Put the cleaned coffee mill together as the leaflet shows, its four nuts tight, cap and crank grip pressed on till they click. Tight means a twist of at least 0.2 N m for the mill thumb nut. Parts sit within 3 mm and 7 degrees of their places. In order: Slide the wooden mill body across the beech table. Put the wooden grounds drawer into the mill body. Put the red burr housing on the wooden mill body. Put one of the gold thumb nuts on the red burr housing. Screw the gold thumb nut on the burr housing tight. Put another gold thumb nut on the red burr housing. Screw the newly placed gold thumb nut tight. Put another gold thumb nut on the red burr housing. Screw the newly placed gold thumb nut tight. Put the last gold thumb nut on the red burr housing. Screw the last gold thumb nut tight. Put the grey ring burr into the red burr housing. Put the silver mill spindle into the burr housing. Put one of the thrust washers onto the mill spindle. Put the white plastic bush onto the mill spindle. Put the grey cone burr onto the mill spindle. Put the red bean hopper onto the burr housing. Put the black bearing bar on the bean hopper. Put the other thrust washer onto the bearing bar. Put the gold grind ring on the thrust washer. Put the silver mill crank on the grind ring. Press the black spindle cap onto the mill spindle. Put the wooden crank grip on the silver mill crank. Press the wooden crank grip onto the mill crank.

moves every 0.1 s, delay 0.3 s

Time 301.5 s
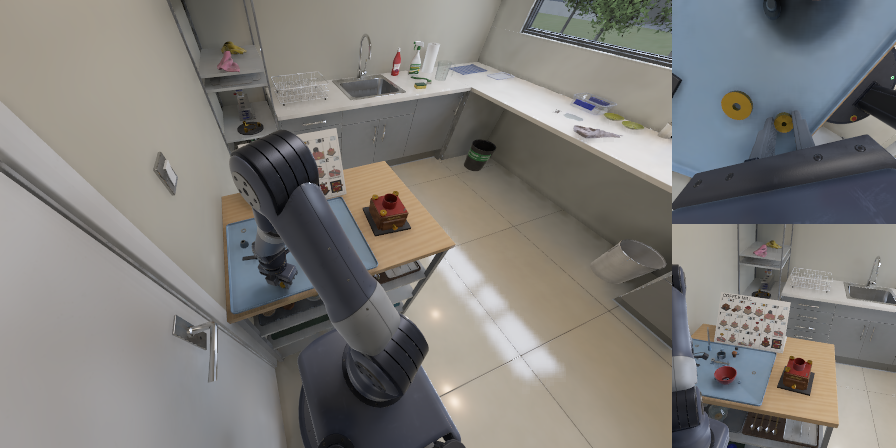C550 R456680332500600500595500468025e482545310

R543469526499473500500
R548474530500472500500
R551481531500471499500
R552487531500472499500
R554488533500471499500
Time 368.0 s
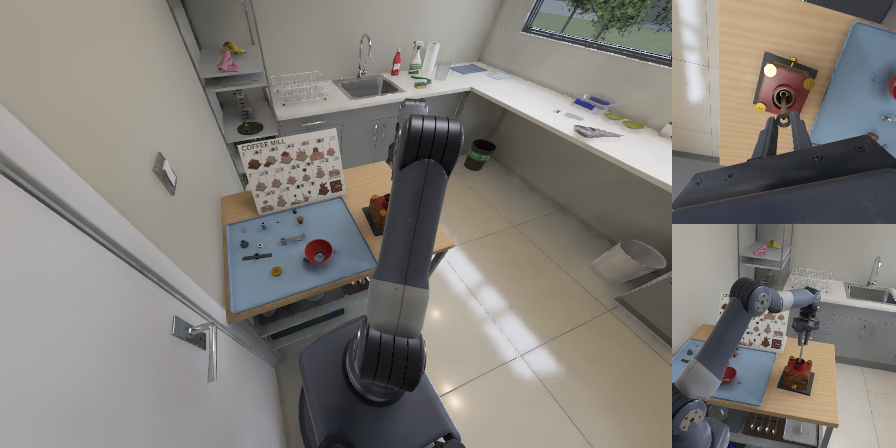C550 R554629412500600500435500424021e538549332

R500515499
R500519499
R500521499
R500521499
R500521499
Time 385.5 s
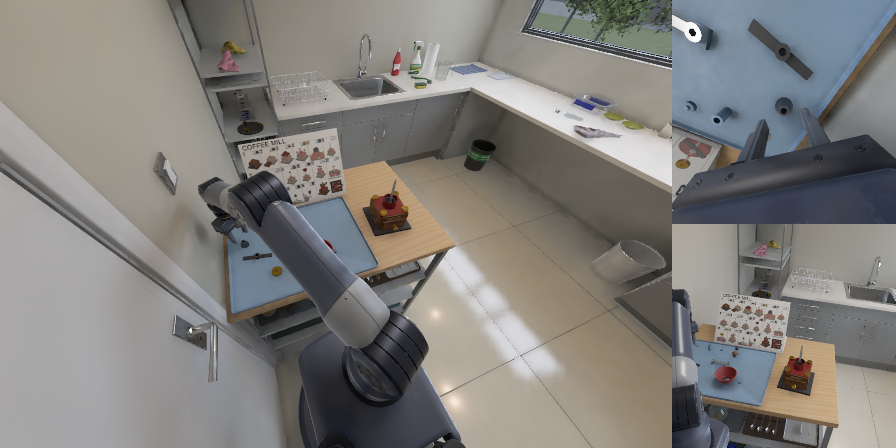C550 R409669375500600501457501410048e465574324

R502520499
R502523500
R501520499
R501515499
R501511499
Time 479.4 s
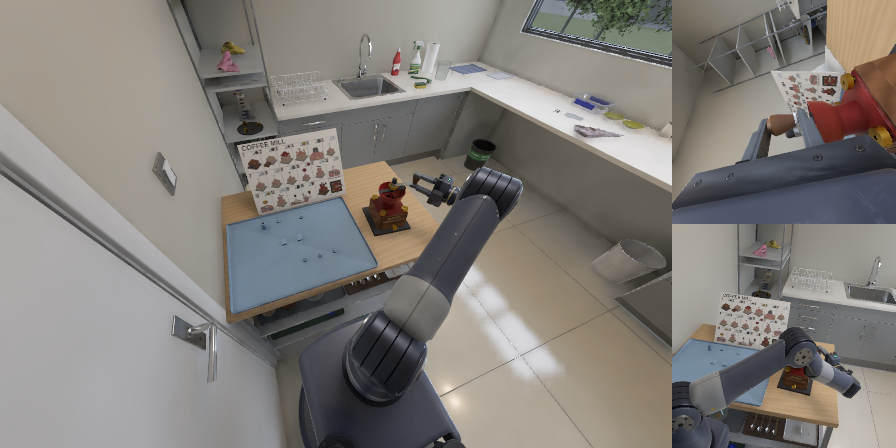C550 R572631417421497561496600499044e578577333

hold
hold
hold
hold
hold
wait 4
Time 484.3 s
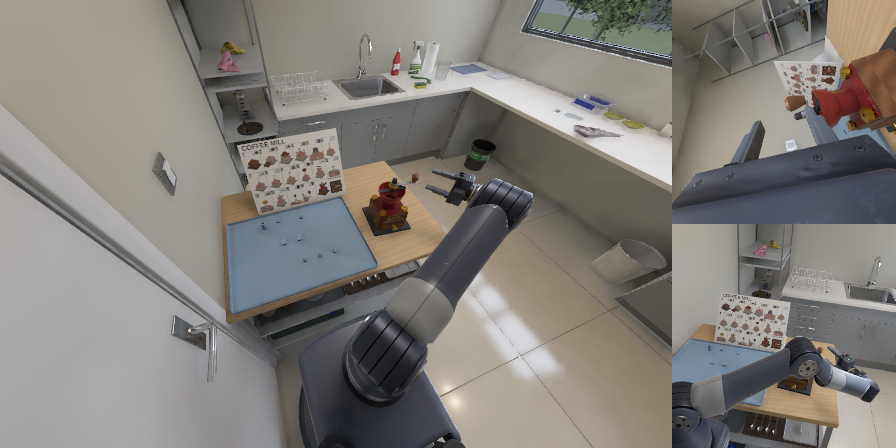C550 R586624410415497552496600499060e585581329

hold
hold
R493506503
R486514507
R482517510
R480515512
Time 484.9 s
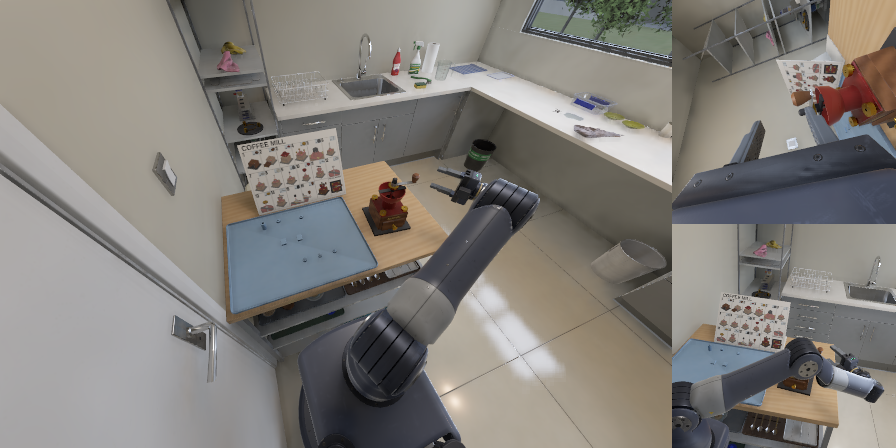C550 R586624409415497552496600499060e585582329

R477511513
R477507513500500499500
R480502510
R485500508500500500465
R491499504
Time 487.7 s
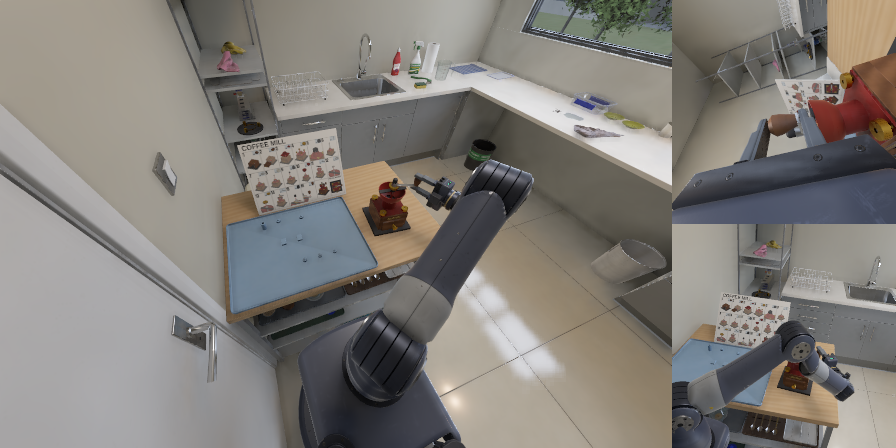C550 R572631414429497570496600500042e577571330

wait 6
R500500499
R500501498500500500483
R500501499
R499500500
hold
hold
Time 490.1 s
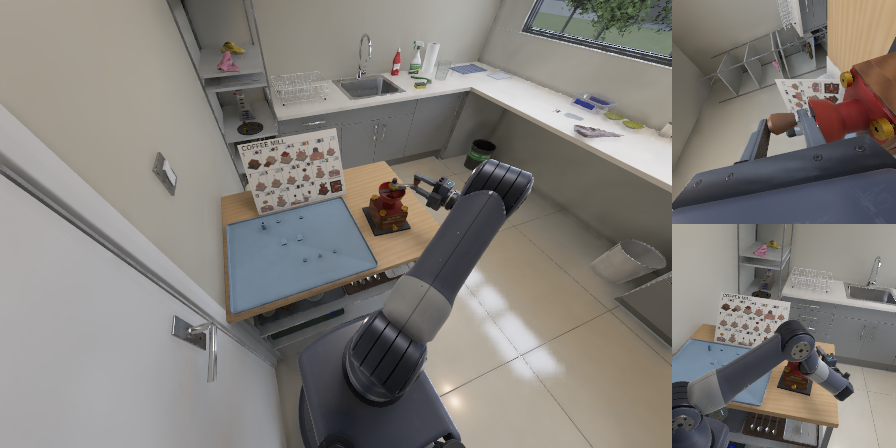C550 R572630414428497570496600500042e577571330

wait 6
R499498499
R499497499
R499497500500498500500
R499498501500497500500
R499500503500494500500
R499499505500491500500
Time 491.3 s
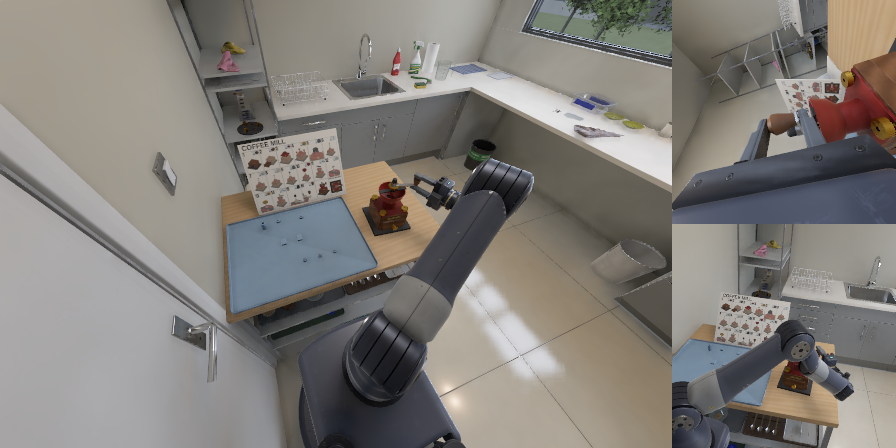C550 R572630414428497570496600500042e577571330

R499499506500490500500
R498499505500491500500
R498500503500493500500
R499499501501496500500
R499499500
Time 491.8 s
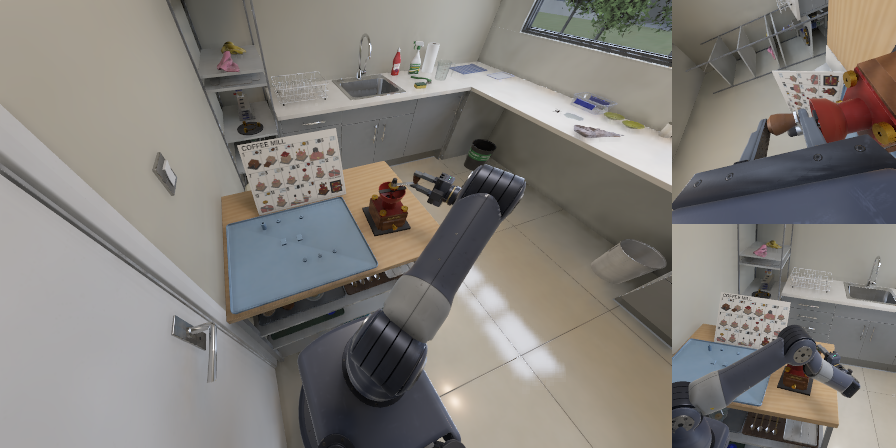C550 R571630416419498558496600499042e578578334

hold
R499499499500500500500
hold
hold
hold
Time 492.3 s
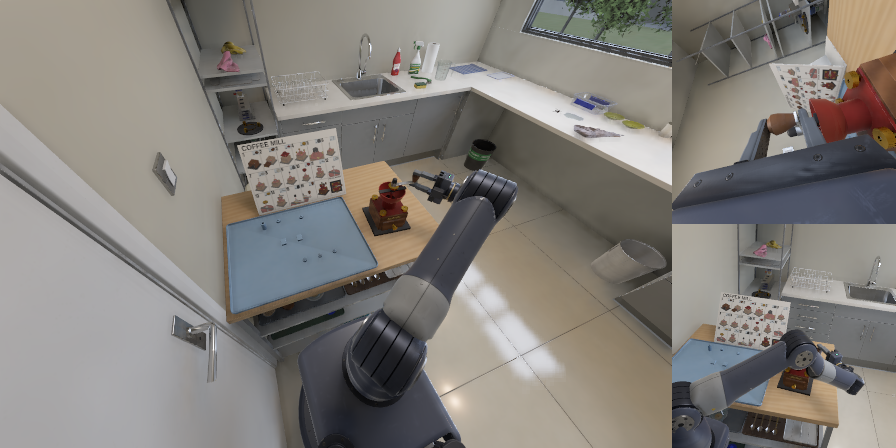C550 R571630417416497554496600499042e578580335

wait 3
R499499500500498500500
R499499501500497500500
R499499502500496500500
R498499501500497500500
R498499500500498500500
hold
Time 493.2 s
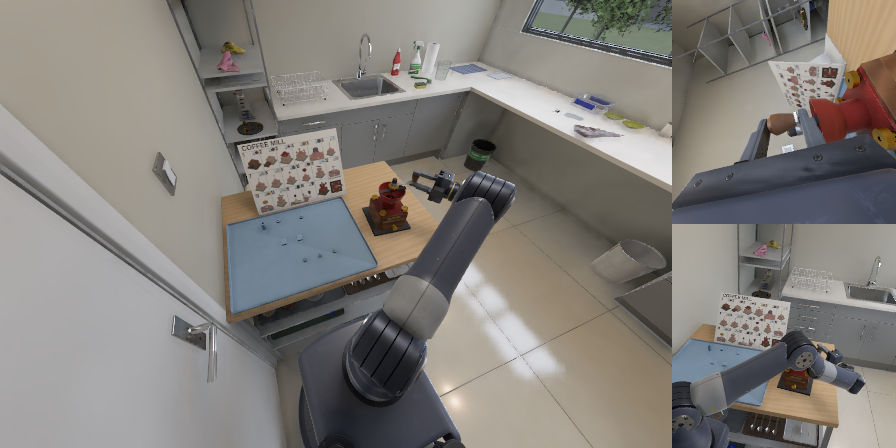C550 R571630418414497551497600499042e579582336

hold
hold
hold
R500499499500500500518
hold
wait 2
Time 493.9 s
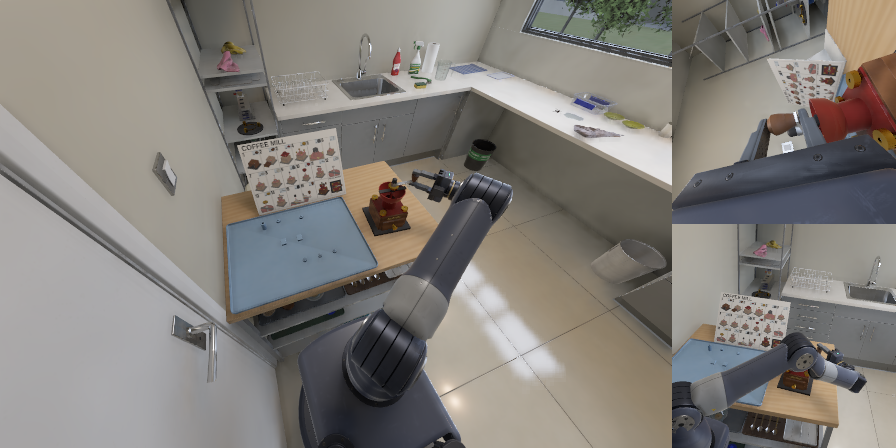C550 R571630418413498549497600499043e579583336

hold
hold
R505499496
R516499490
R526495484
R531488481
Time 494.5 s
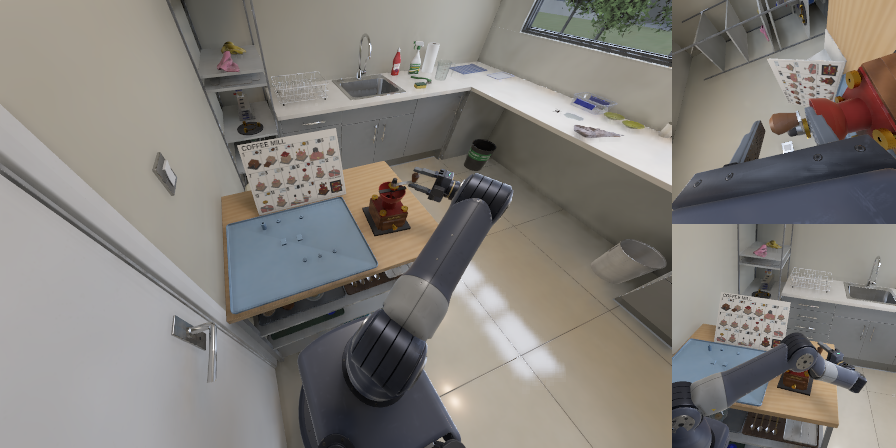C550 R572630418413497549497600499060e579584336

R528484483
R520484487
R511487492
hold
hold
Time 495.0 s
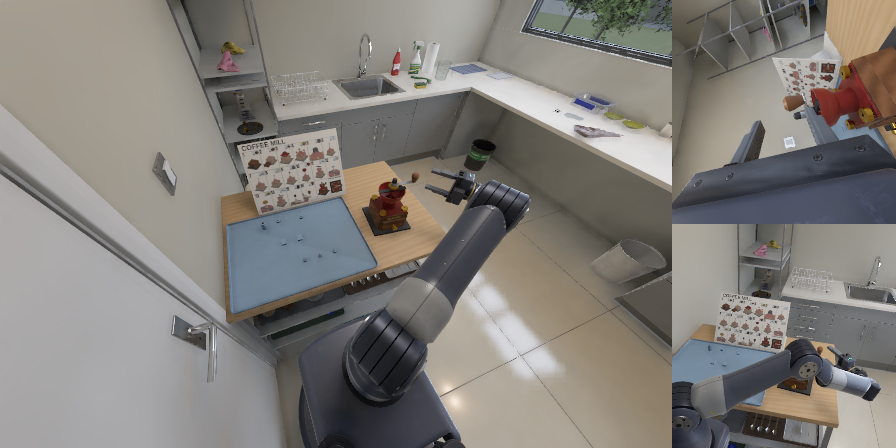C550 R586624410413497549497600499060e586584330

hold
R499499499
hold
hold
hold
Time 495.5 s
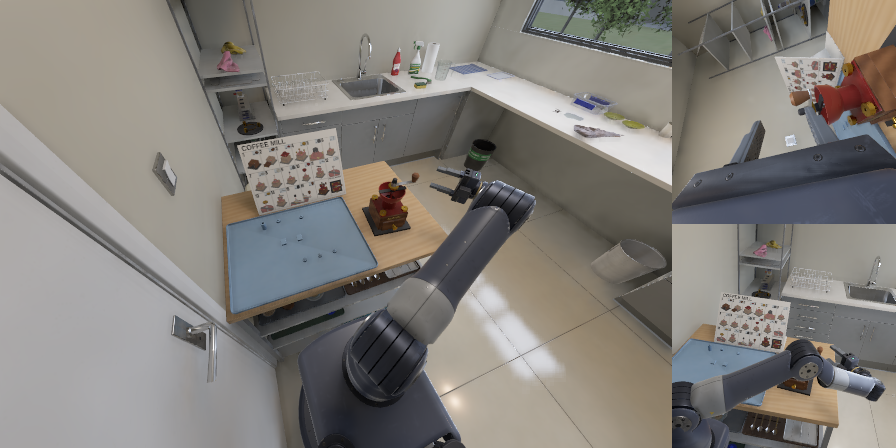C550 R587623409413497549497600499060e586583329

hold
hold
hold
hold
hold
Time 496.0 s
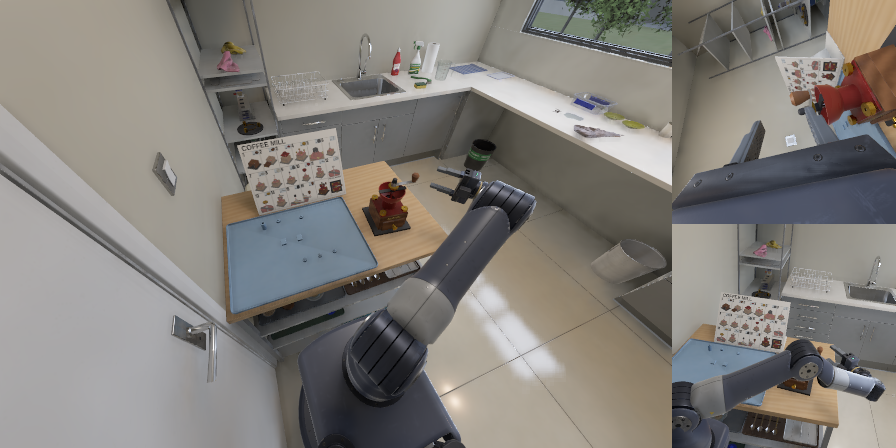C550 R587623409413497549496600499060e586583329

done
